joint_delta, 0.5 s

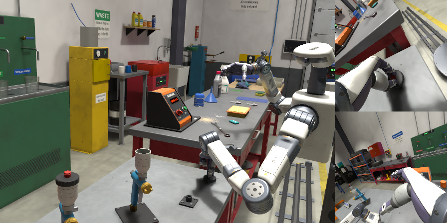R joints 66 50 -24 126 85 -58 74, 451 -77 470, -1 90 -43, 94 16 31, 96, tips 15 -12 123, 21 106 124, 4 106 125, -13 107 122, -28 104 102. L joints 11 49 -14 122 75 -79 -32, 414 217 37, 0 0 -100, -36 93 0, 9, tips 15 -34 125, 25 -57 126, 6 -58 125, -10 -40 60, -21 -39 55. Torso joints 609. Base. Camera -90 1501 654, 49 -84 -24, -86 -51 5

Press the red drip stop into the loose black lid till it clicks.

L501500500500500500500491t501491497i498506498m500505497r499498496l500499497
